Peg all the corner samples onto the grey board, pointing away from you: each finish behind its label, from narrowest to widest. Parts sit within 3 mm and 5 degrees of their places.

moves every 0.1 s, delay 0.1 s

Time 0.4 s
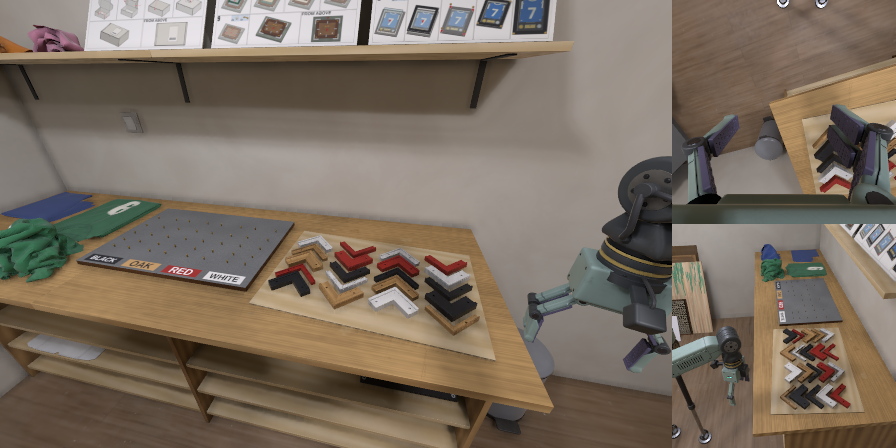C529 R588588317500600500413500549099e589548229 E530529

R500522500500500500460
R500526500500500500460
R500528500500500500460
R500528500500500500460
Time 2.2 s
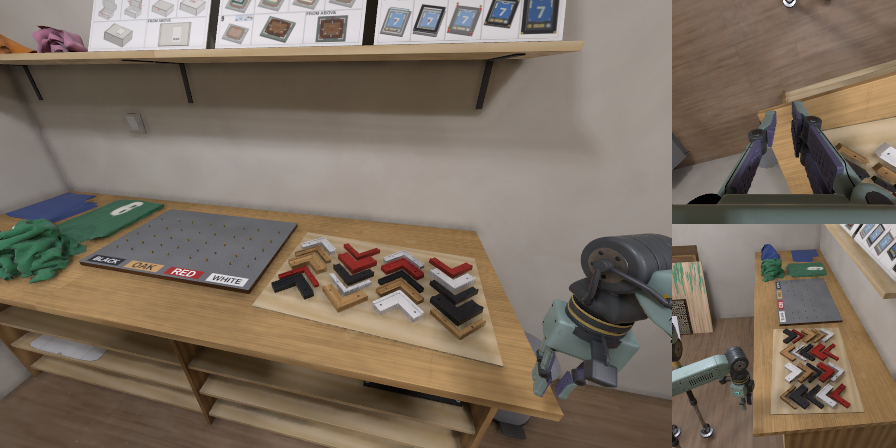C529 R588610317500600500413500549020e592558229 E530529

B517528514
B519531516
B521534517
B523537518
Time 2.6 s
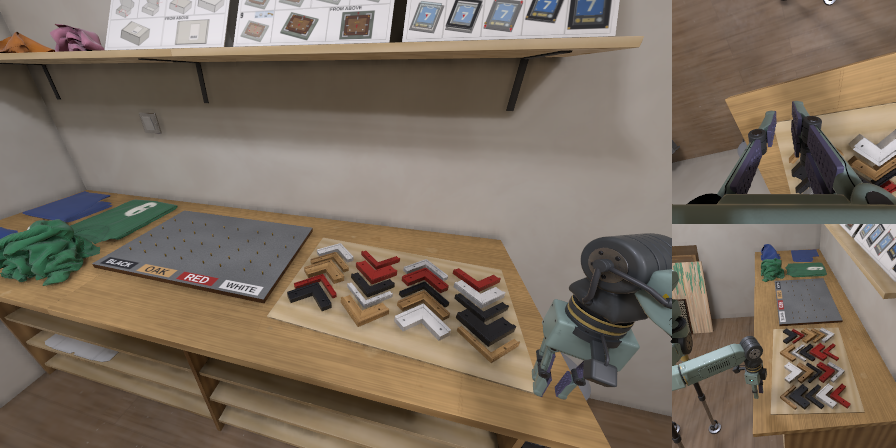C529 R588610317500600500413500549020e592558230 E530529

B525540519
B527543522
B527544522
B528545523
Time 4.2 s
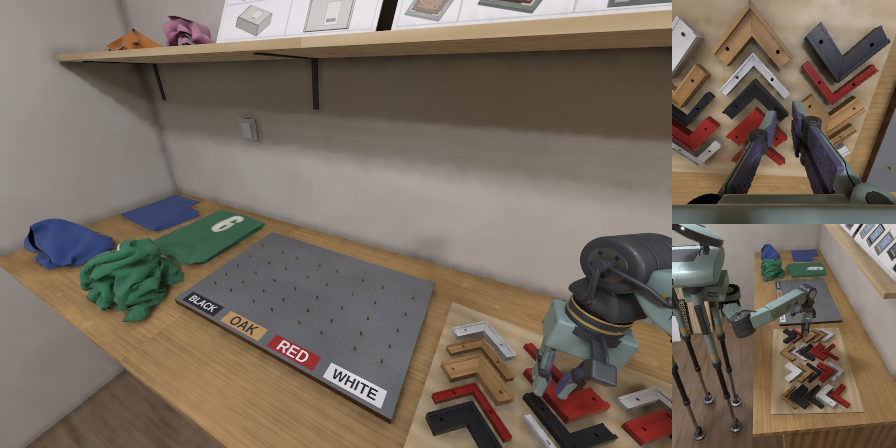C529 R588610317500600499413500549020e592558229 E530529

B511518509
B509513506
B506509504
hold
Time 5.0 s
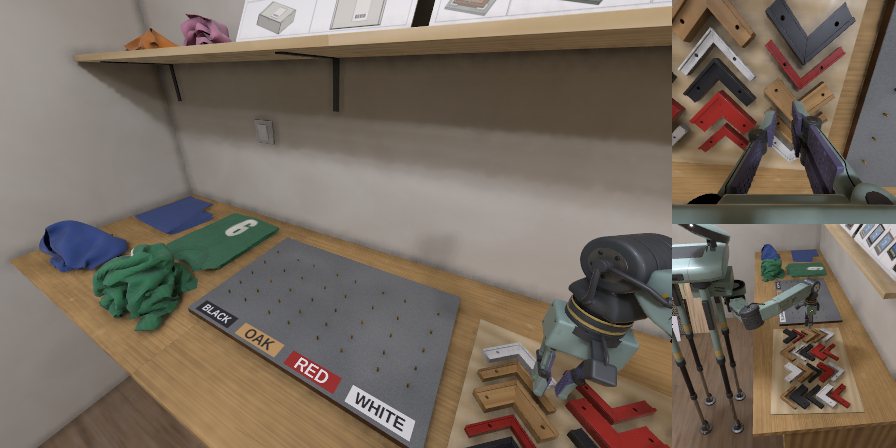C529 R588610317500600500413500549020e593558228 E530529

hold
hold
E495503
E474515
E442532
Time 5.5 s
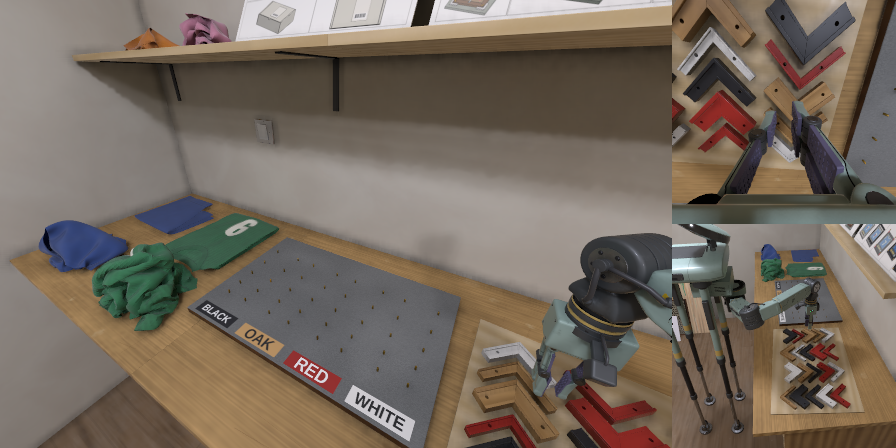C529 R588610318500600500412500548020e593558228 E529529

E409551
E389562
E386564
E403554
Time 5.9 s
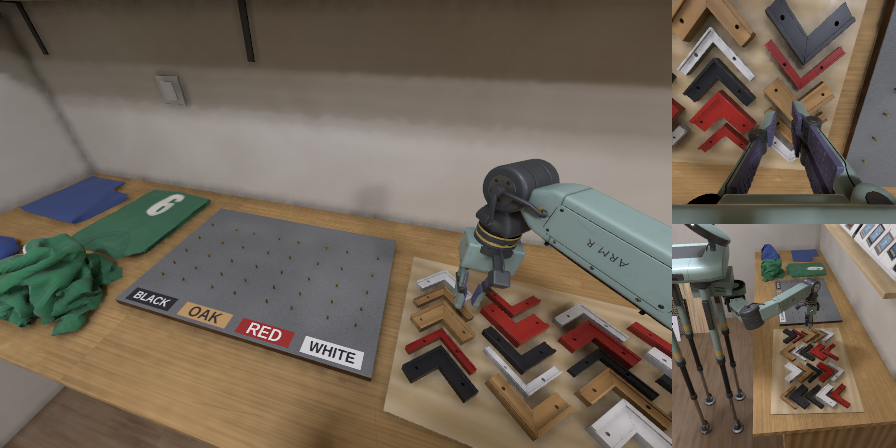C541 R551606345500600500401500515020e588554263 E508541

E435536
hold
hold
hold
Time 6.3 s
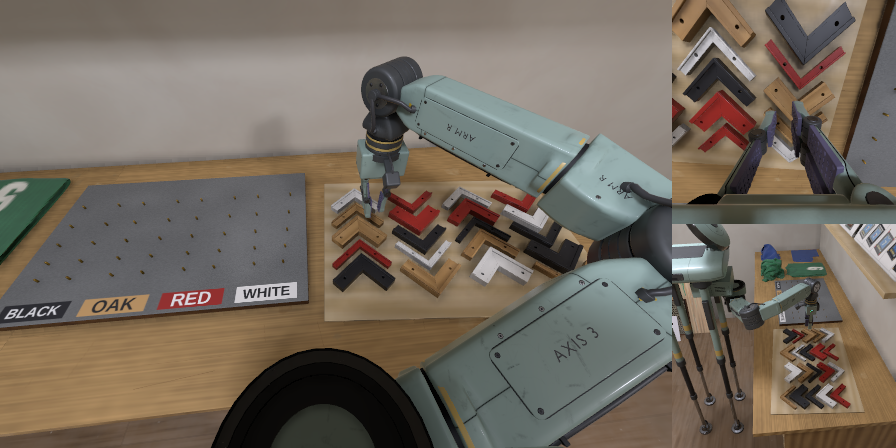C550 R518604356500600500401500487020e576551287 E492550

hold
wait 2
R503504499500502500500
R507508498500504500500
R518512496500510500500
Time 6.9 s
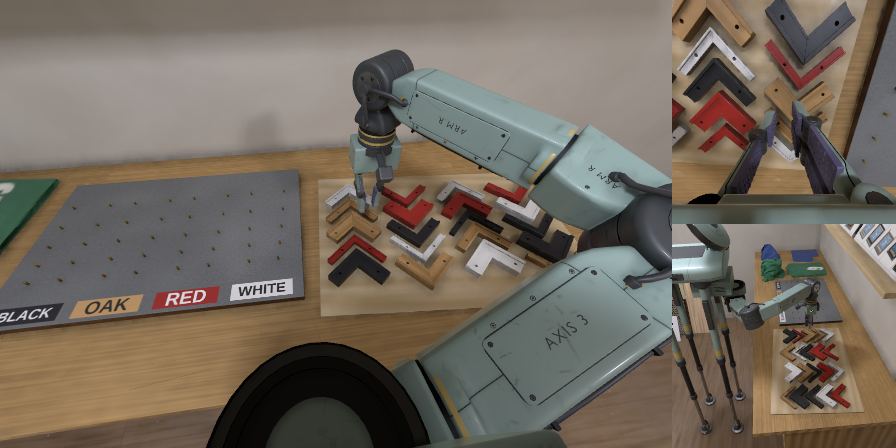C550 R518605356500600500401500488020e576552287 E492550

R531514493500518500500
R545513489500526500500
R556510487500532500500
R562507486500536500500
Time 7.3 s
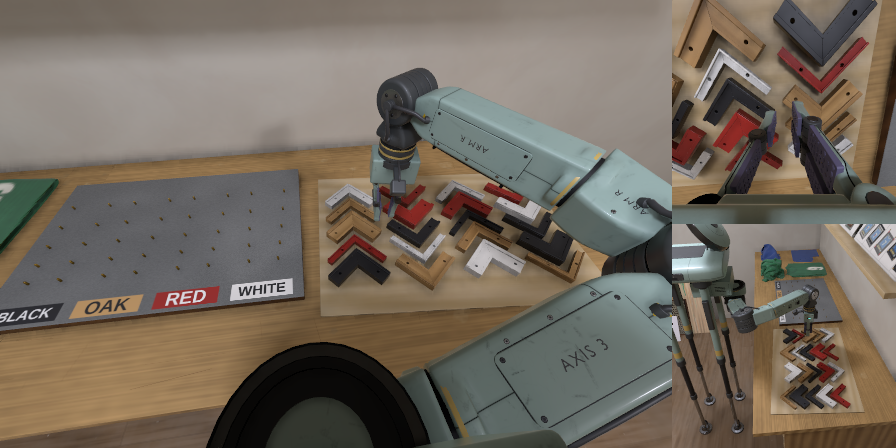C550 R532610353500600500401500516020e581554275 E492550

R562506485500536500500
R549506487500529500500
R539507491500523500500
R523508495500514500500
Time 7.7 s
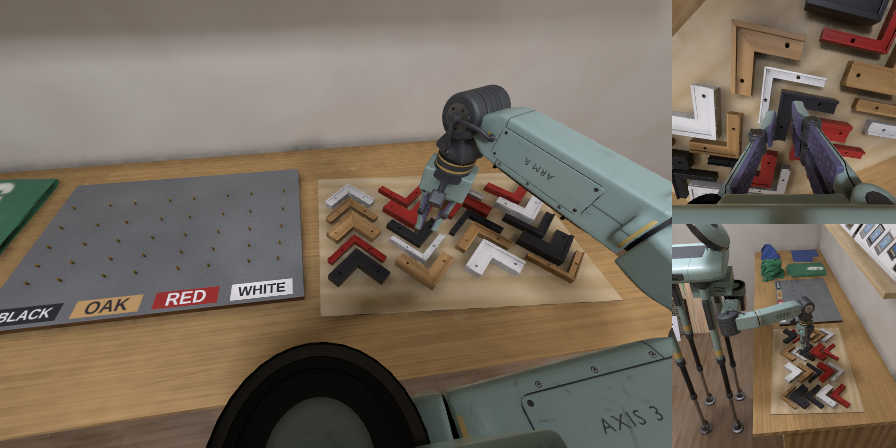C550 R555613347499600500420499559020e584555261 E492550

R511507498500506499500
R504506499500502499500
R501505500
hold
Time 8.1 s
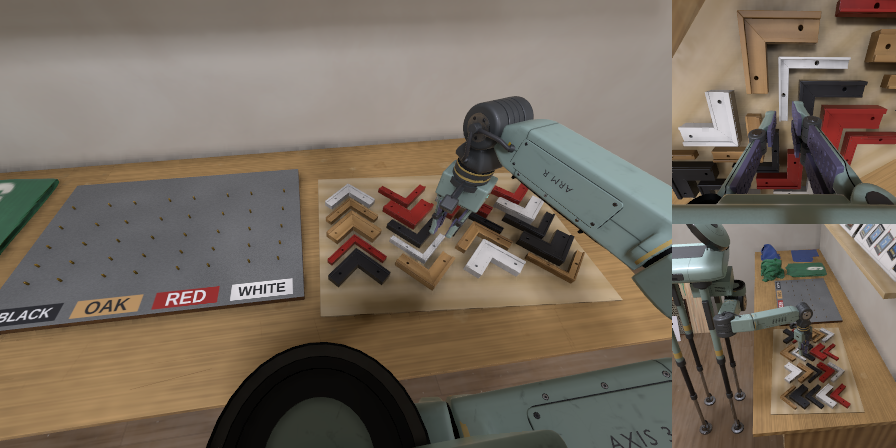C550 R560615346500600500426500567020e585556259 E492550

hold
hold
R500502499
R500505499
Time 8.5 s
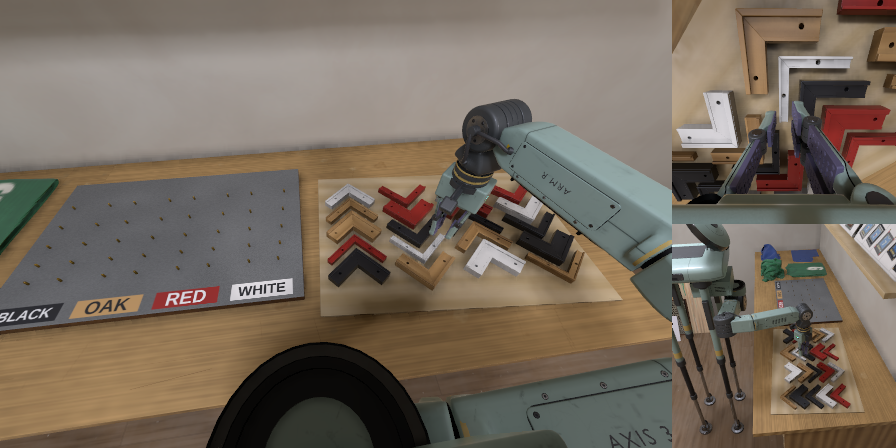C550 R560616346500600500425500567020e585556259 E492550

R500507499
R500509500
R500512500
R500514500
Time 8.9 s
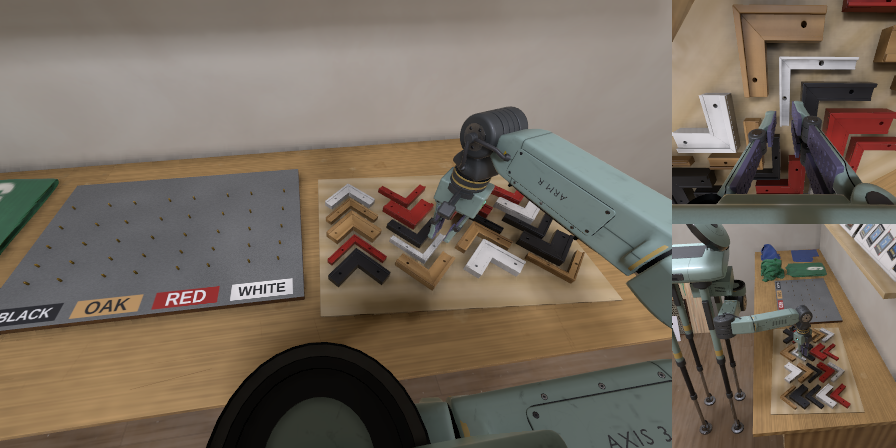C550 R560620346500600500425500567020e585558259 E492550

R500513500
R500511500
R500507500
R500504500500500500488
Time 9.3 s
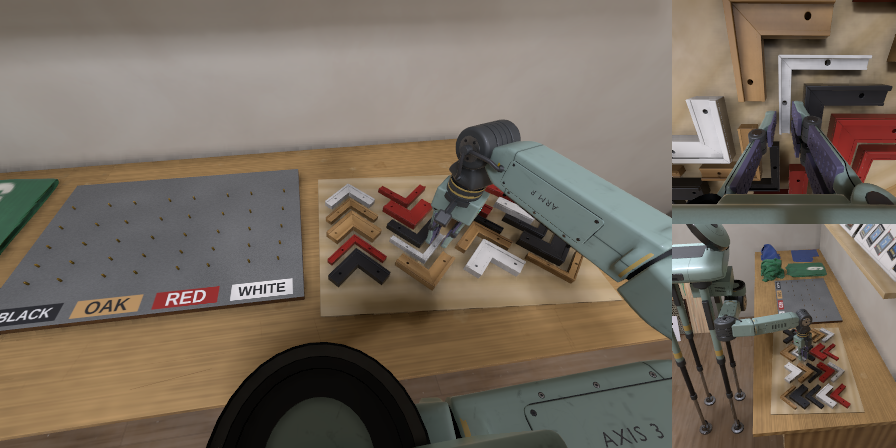C550 R560625346500600500425500567020e585560259 E492550

hold
hold
hold
hold
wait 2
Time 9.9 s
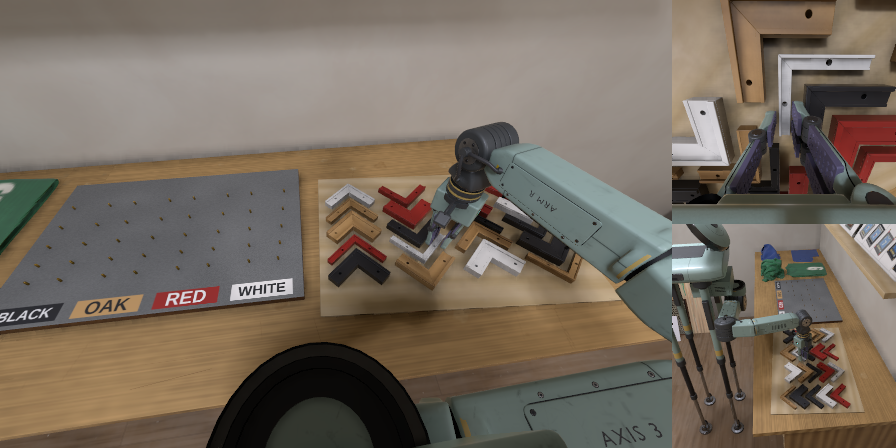C550 R560625346500600500425500567018e586561259 E492550

hold
hold
hold
R500499500
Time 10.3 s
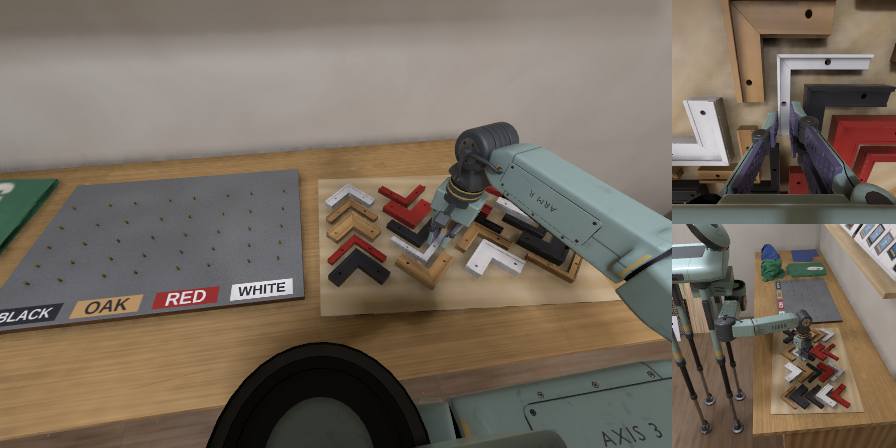C550 R560625346500600500425500567014e586561259 E492550

R500495500
R500490500
R500483500
R499478500
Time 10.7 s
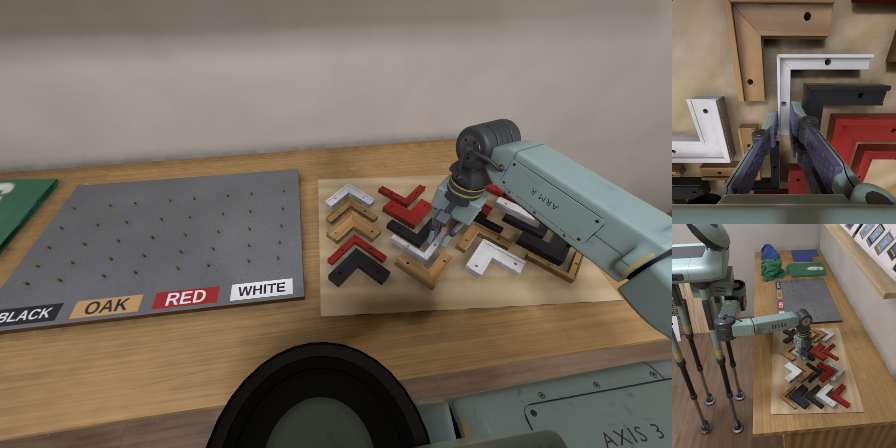C550 R560622346500600500425500567013e585559259 E492550

R498475500500502500500
R495476500500504500500
R487480501500510500500e495483504
R478486502500517500500
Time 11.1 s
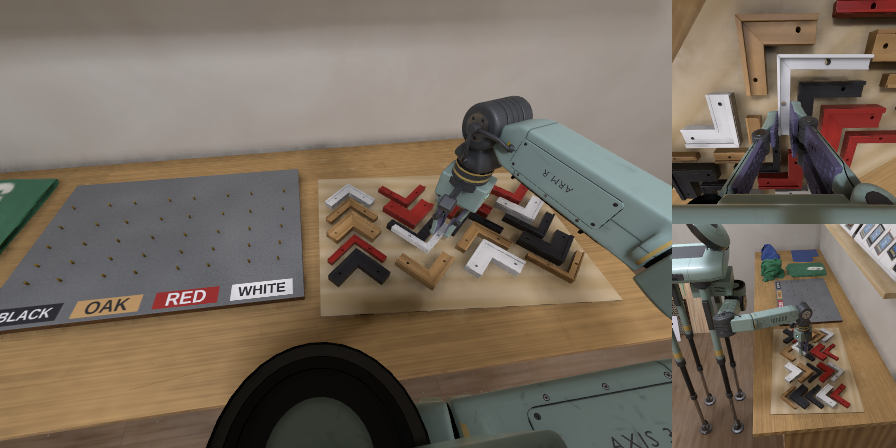C550 R559612346500600500428500570013e584553259 E492550

R466493501499526500500
R458497500499533500500
R453500500500536500500e496496518
R451500499500538501500e497501520
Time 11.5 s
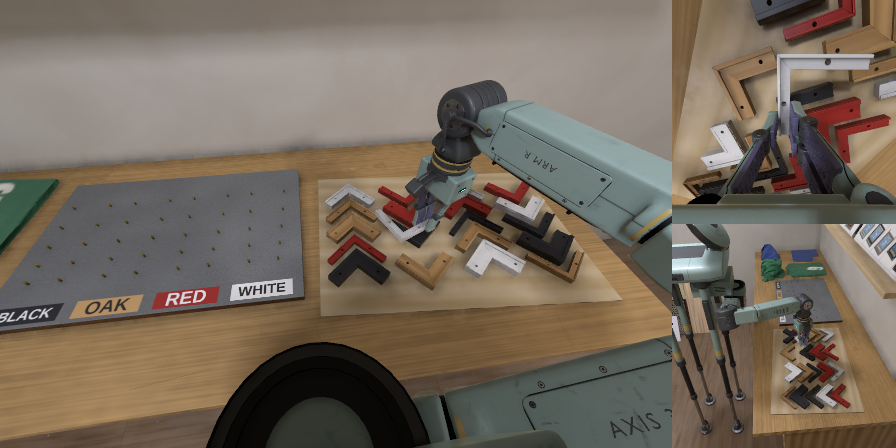C550 R544609347501600500460501592013e581547266 E492550

R451501498500539501500e497506523
R451500497500539501500e494501525
R451500496500539501500e494504527
R450499495500540500500e491500529
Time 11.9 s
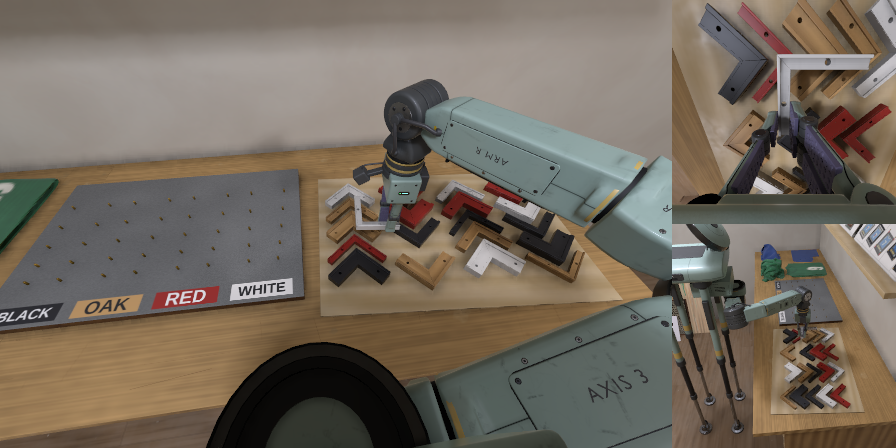C550 R524610346500600500514500599013e579548276 E492550

R450500494500540500500e490503531
R451500493500539500500e487499531
R451500491500540501500e486503533
R452500491500539501500e483498532
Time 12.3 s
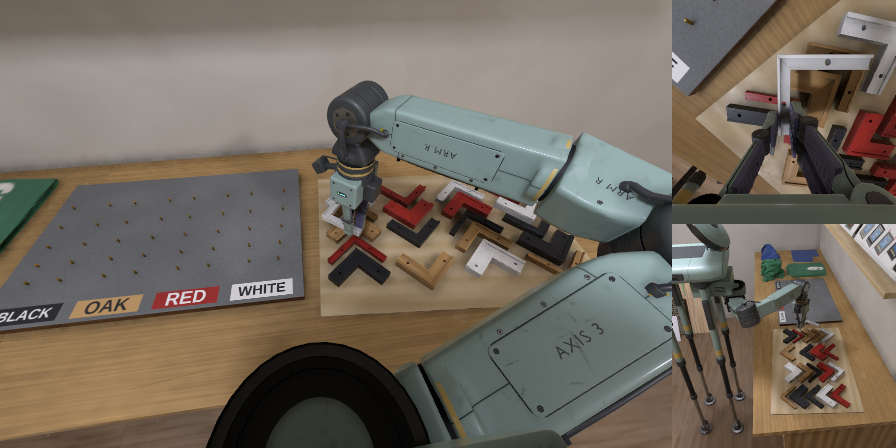C550 R503609343501600500565499576013e573548289 E492550

R452500490500539501500e480501534
R451500489500540500500e476497535
R452500488500539501500e475500534
R452500487500539501500e471496533
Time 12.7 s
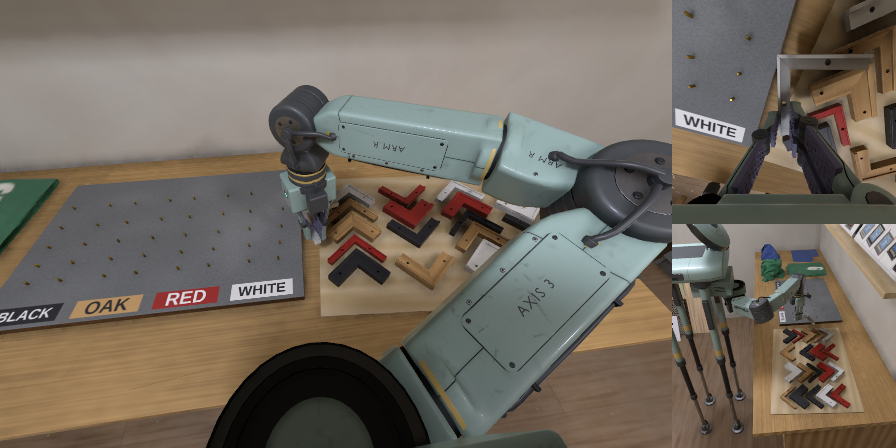C550 R483610339501600500595499530013e564547304 E492550

R453500486500539501500e471500532
R453500485500539500500e467505535
R455502486500537500500e466504532
R458505486500535500500e465497526
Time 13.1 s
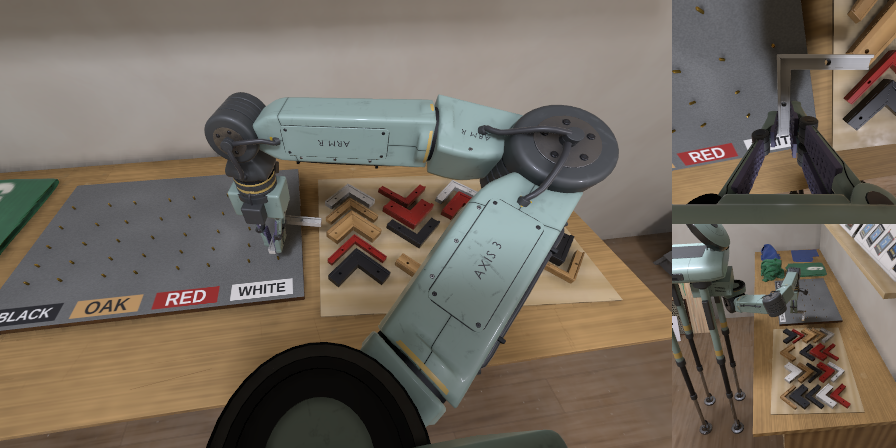C550 R463610333500600500597500476013e550548318 E492550

R467508488500529501500e471501520
R475510490500522501500e479508517
R486512494500514501500e488511512
R493511497500507500500
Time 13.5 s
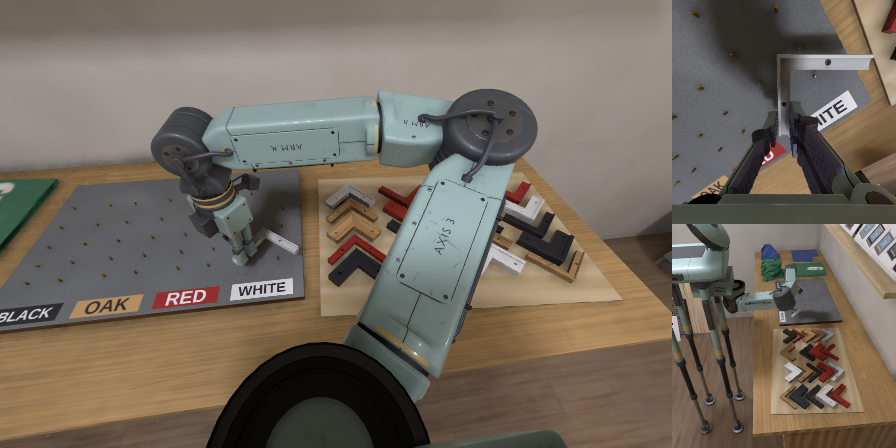C550 R450613328500600500581500442013e540549325 E492550

R497509499
R499507500
R500504500
hold
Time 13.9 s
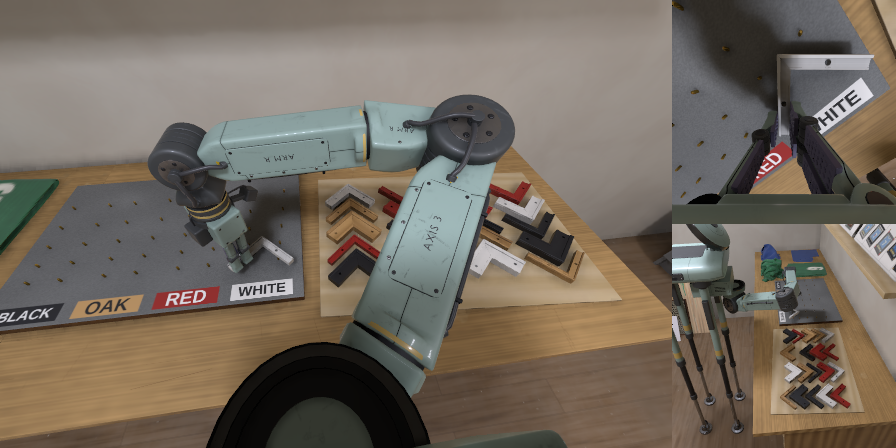C550 R449617328500600500579500439013e539551326 E492550

hold
hold
R500501500500501500500
R499503499
R499505499500501500500
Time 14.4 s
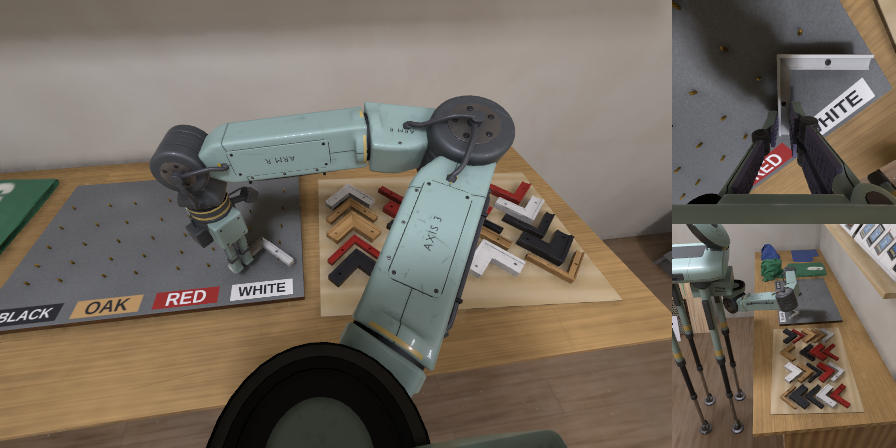C550 R449618327500600500579500438013e539551326 E492550

R500506499
R500506500
R500506500
R500506500
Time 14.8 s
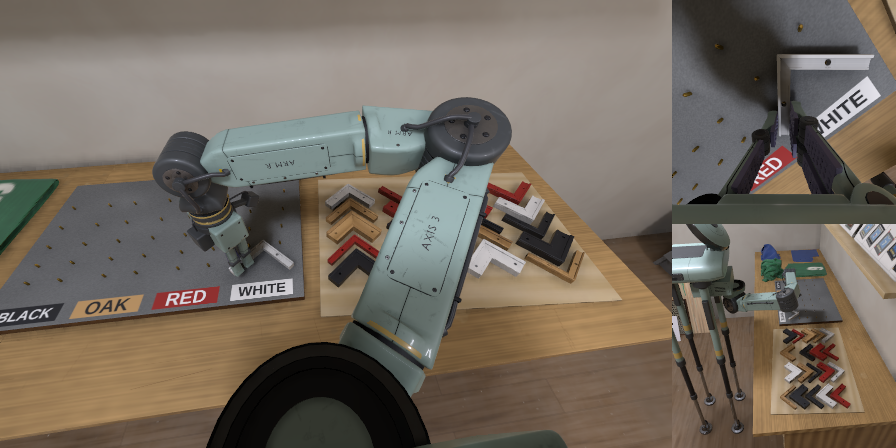C550 R449620327500600500578500438013e539552327 E492550

R500505499
R500504500
R500504500
R500503500
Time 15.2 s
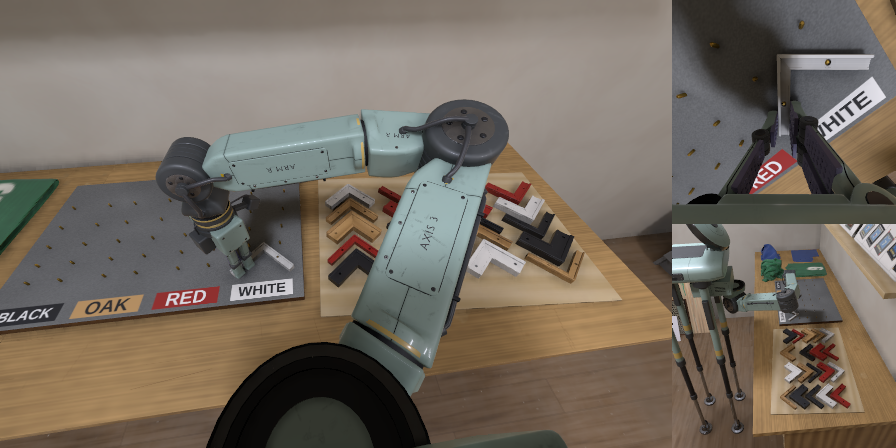C550 R449622327500600500578500438013e539552327 E492550

hold
hold
R500500500
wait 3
R500500500500500500510
R500500500500500500504
hold
hold
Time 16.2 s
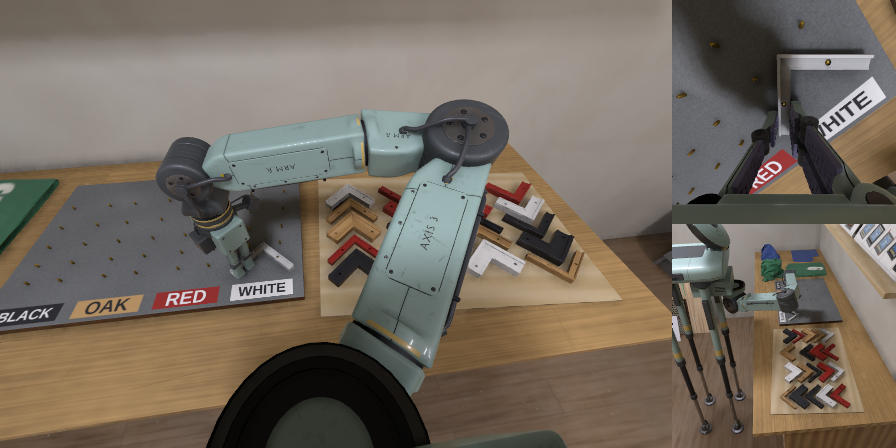C550 R449622327500600500578500438018e539552327 E492550

hold
R500497500
R500493500
R501487500
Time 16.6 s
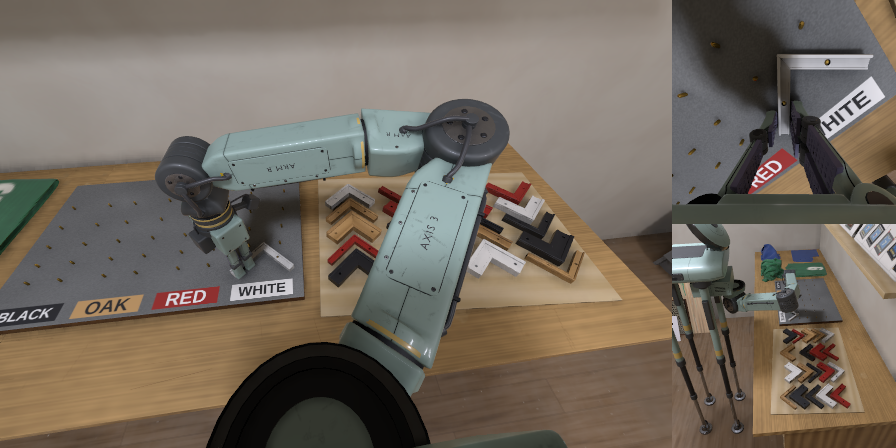C550 R449620327500600500578500438018e539552327 E492550

R502483500500500500503
R504481502
R509482504
R520486508
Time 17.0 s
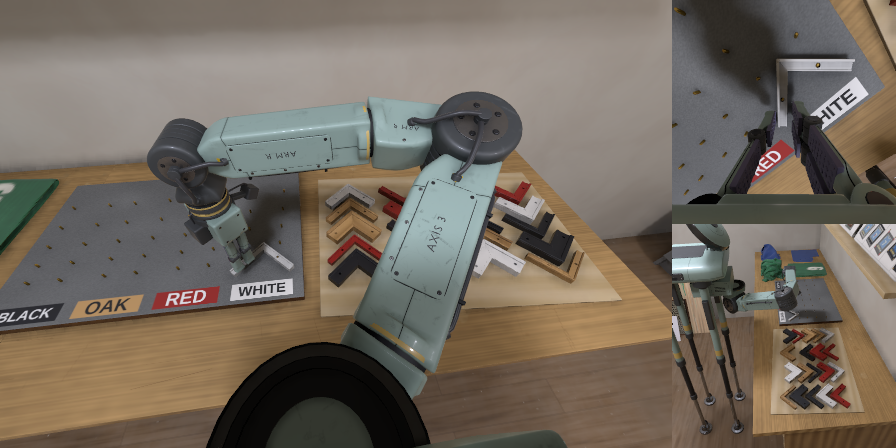C550 R451613328500600500578500438021e541548324 E492550

R533491512
R547497517500501500500
R557499520e546515467
R563500521
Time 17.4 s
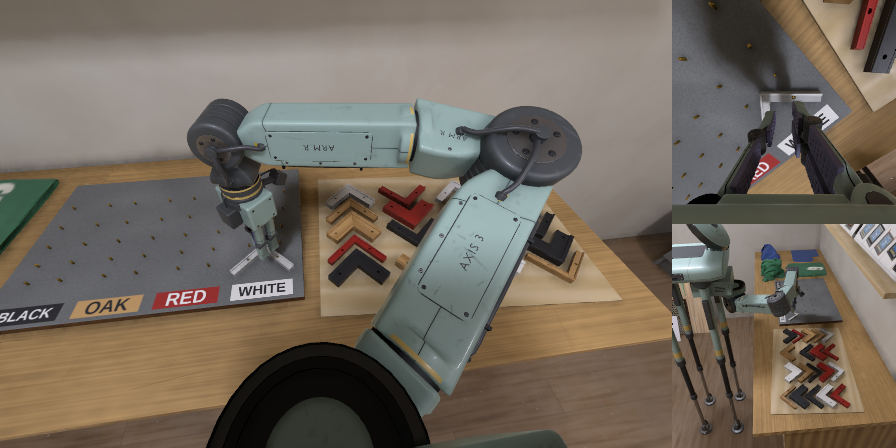C550 R469611334500600500578500437021e557551313 E492550

R565501521500501500500
R566501520
R567500520500501499500
R567500519
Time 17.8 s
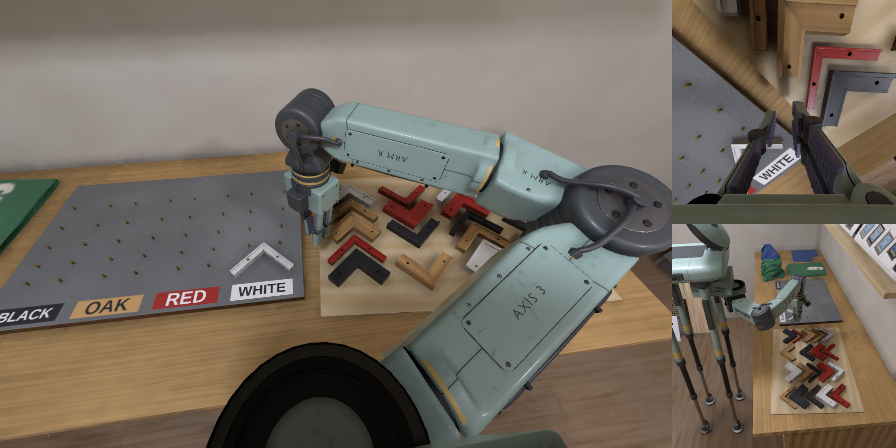C550 R496611343499600500577501436021e573557296 E492550

R568500518500501499500e523514462
R566500516
R568500515500501499500
R568500514
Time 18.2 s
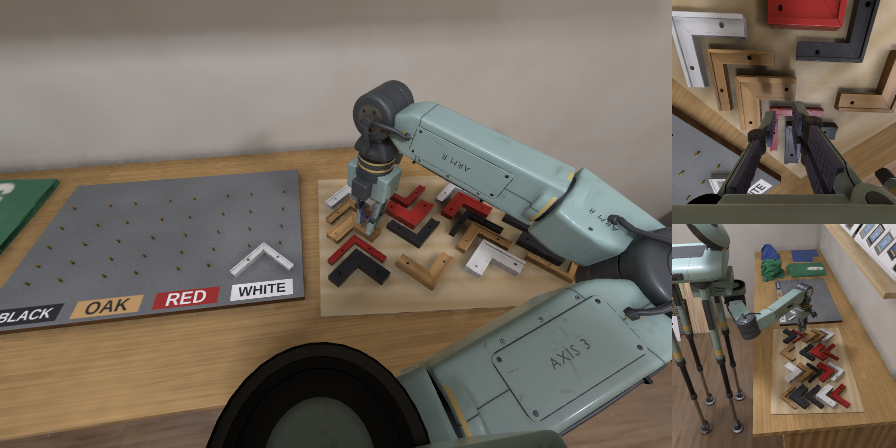C550 R524611349499600500576500435021e581563281 E492550

R569500513500501499500
R570500513
R567501511
R565504509501501499500
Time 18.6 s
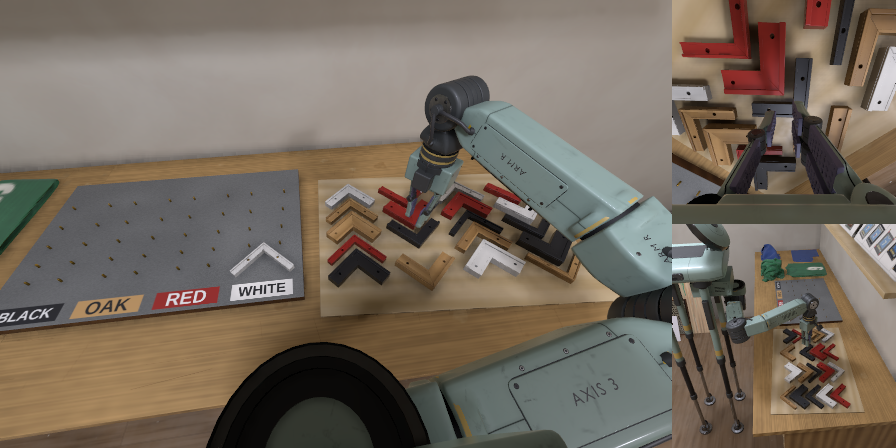C550 R552611354499600499576500435021e584565271 E492550

R557507507
R546510506e502509496
R533512505
R519513503
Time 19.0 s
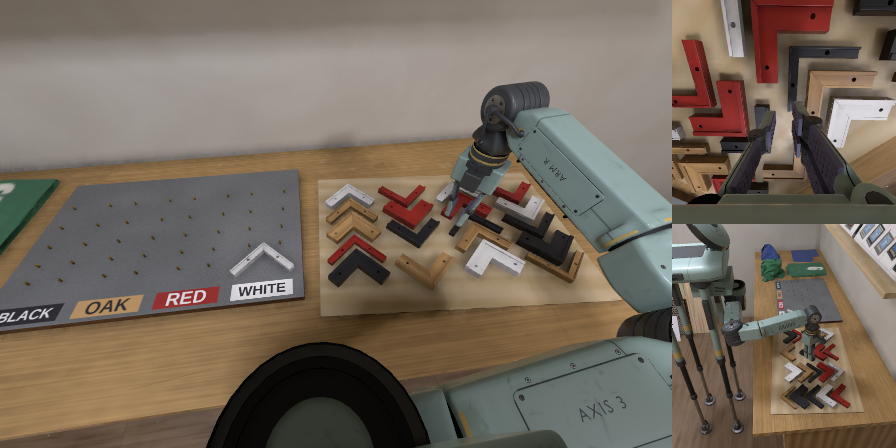C550 R572614356499600500575500434021e585568268 E492550

R508512501
R502510501
R500507501
R499504501
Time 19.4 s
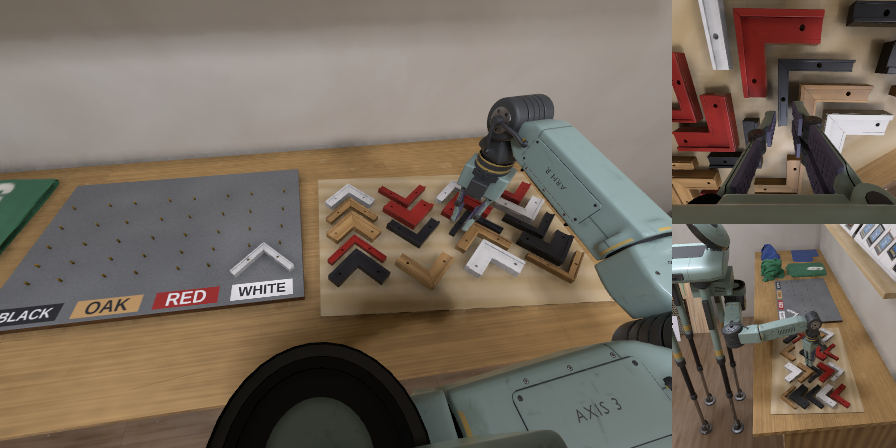C550 R575619357500600500575500434021e586570268 E492550

R499502500
hold
hold
R499502500500501500500
R498505499
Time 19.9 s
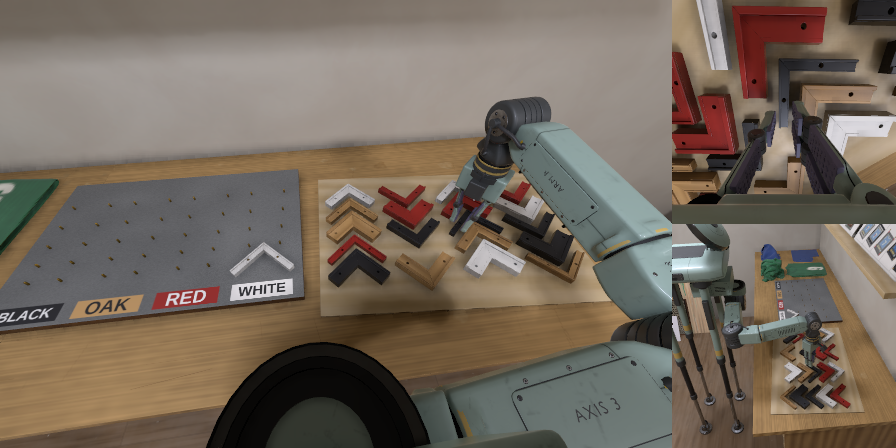C550 R574619357500600500575500434021e586570268 E492550

R498508499
R499510500
R500510500
R500509500
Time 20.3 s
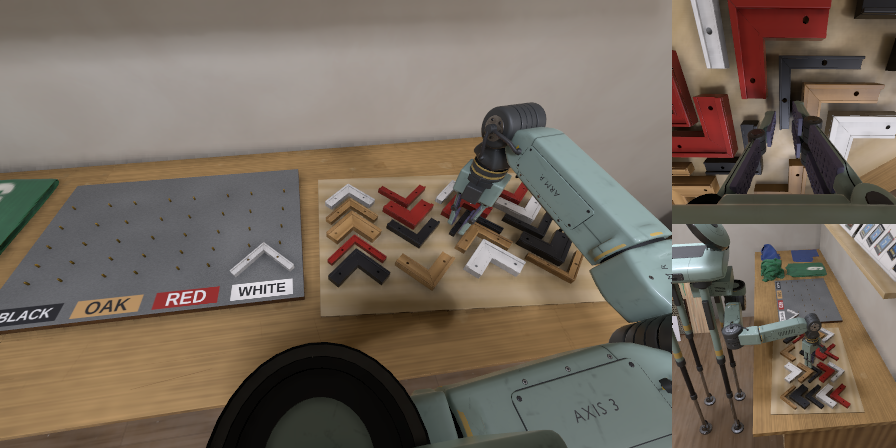C550 R574623357500600500575500433021e586572267 E492550

R500505500
R500503500500500500487
hold
hold
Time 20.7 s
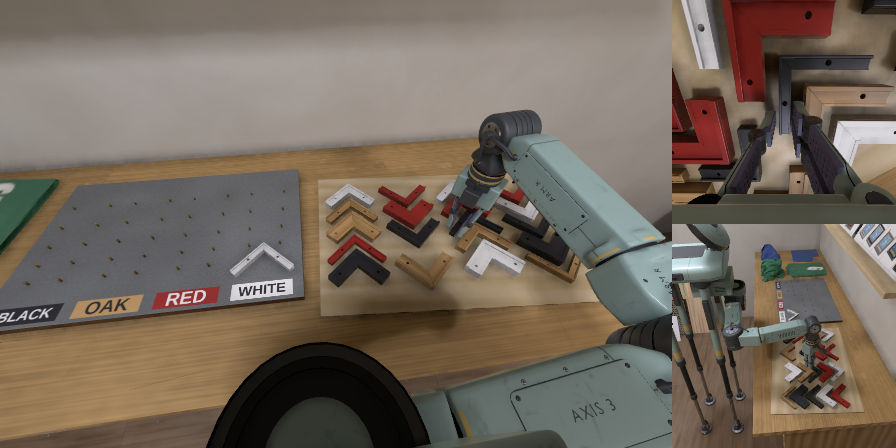C550 R574625357500600500575500433017e586573267 E492550

hold
hold
hold
R500499500
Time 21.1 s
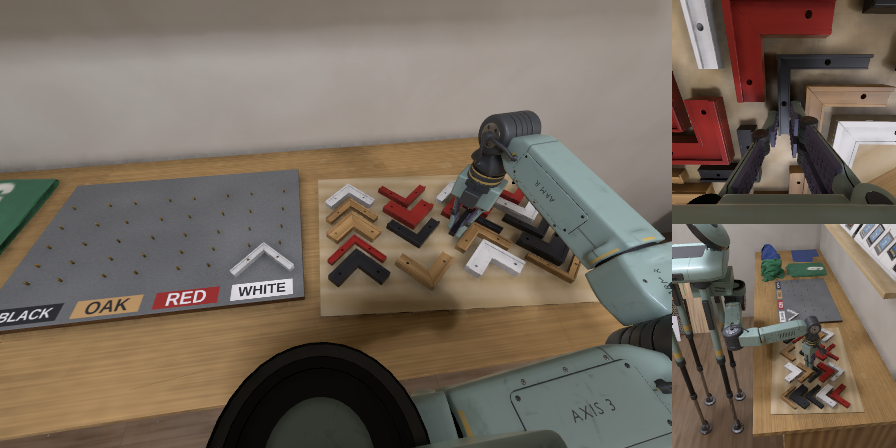C550 R574625357500600500575500433014e586573267 E492550

R500495500
R500490500
R500483500
R499478500
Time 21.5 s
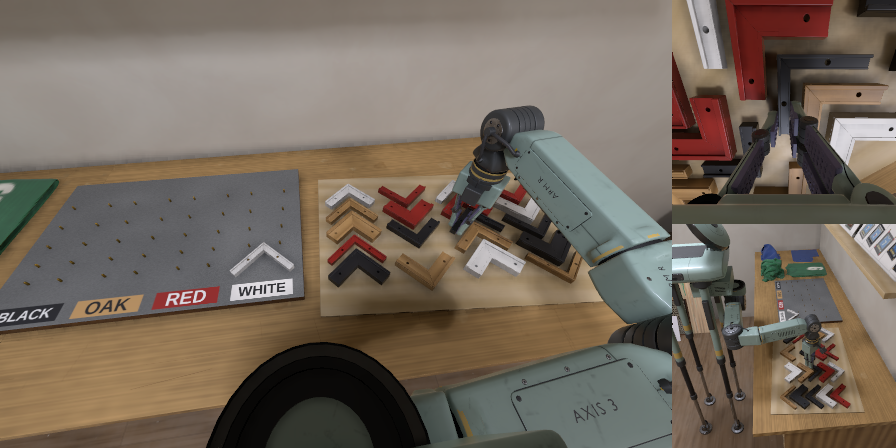C550 R574621356500600500575500433014e586571267 E492550

R497476500
R493476499
R482480497
R469486494e497479499
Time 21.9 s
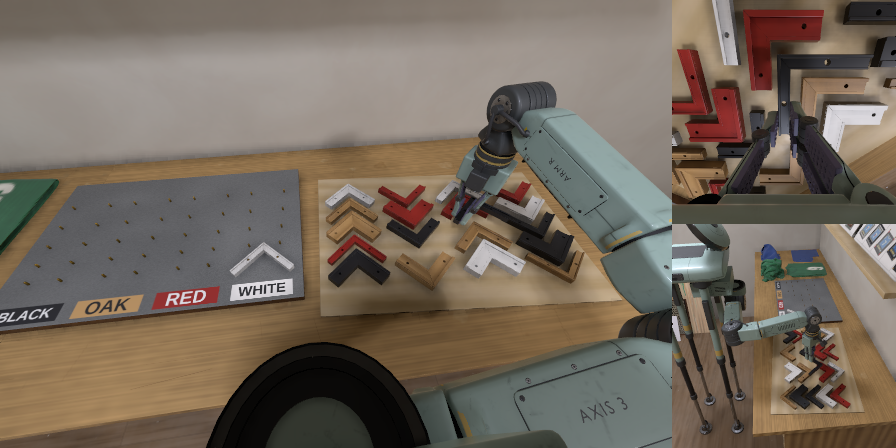C550 R570611356500600500575500433014e585566268 E492550

R455493492e496478501
R444498490
R437500489
R435500488499499501500
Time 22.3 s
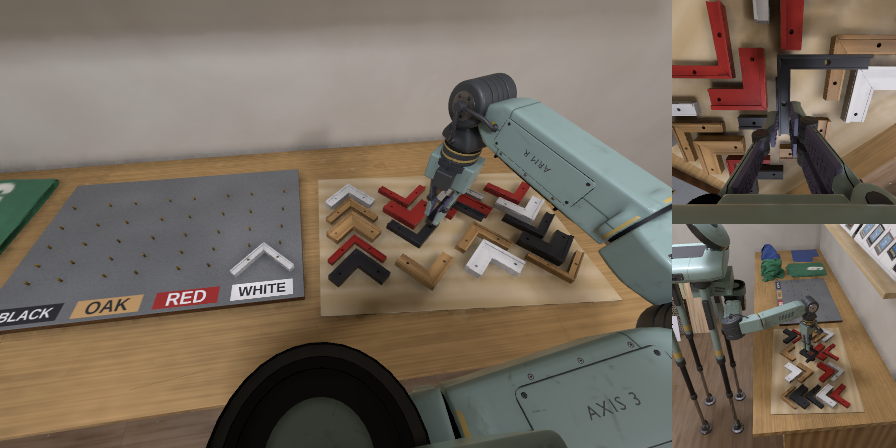C550 R548609352501600501575500433014e584559269 E492550

R433500488
R433500488
R432500488
R434500488e486493533
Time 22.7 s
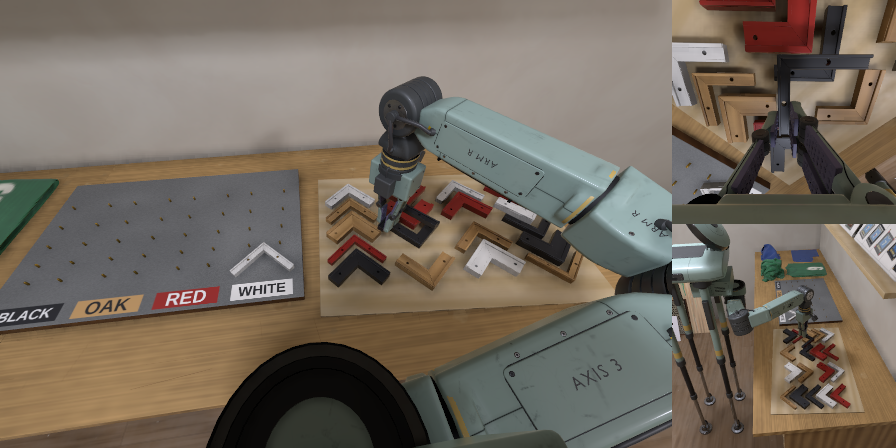C550 R520609347501600500575499434014e580554279 E492550

R434500488500499501500e483495538
R434500489e479499543
R433500489e474497546
R432500488
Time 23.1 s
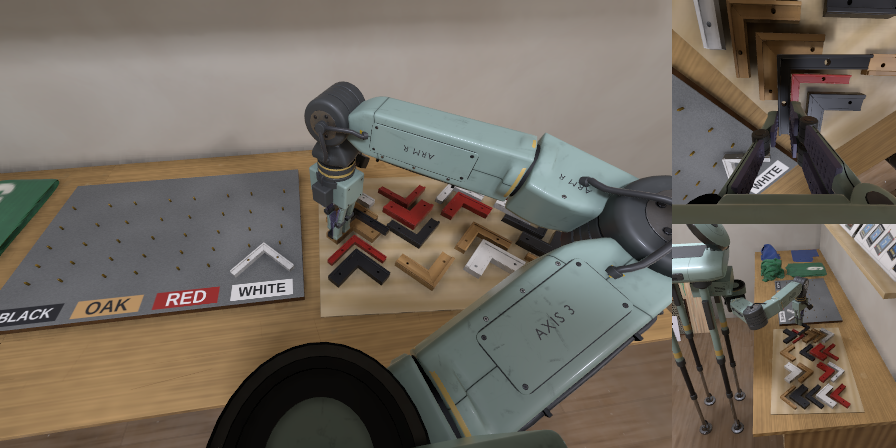C550 R493610342501600500576499435014e571552297 E492550

R433500488500499501500
R433500488
R433500488
R434500489e448497541
